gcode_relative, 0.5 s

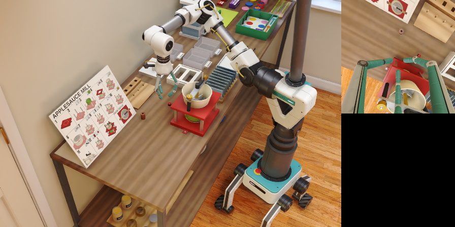R 463 -451 962, 0 1 -100, -97 -24 0, 37, tips 0 -25 199, 22 12 199, -22 13 200. Base. Camera 1375 553 2119, -50 -53 -69, -73 69 0

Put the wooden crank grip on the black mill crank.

G91 G1 X43.0 Y-62.8 Z-77.9 A0.1 B0.1 C4.2 S36.8
